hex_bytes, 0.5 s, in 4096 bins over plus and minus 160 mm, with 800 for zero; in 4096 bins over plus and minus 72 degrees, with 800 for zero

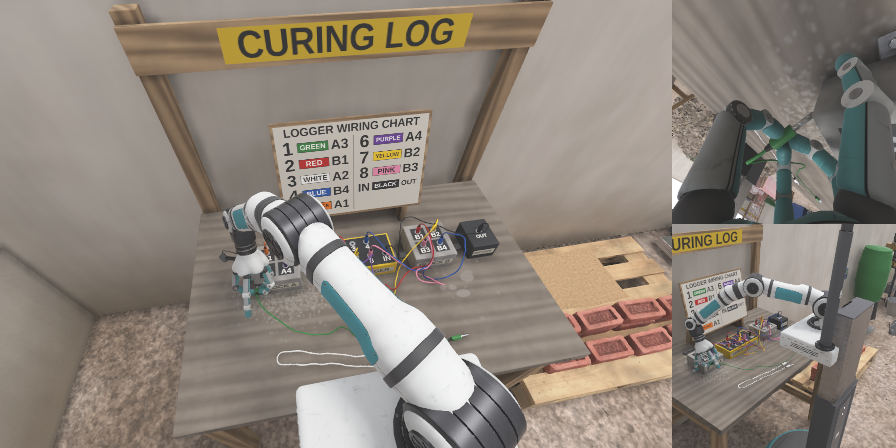R -238 892 471, 12 88 -45, 97 0 26, 11, tips 0 -14 131, 89 -29 145, 8 11 132, -8 11 131, -89 -29 145. Base. Camera 976, 0 76 64, 100 0 0

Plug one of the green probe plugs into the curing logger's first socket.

88E7FD6FD7FF9CF802FFF8008008008008008007FB7F37F6800800800800800800800800800
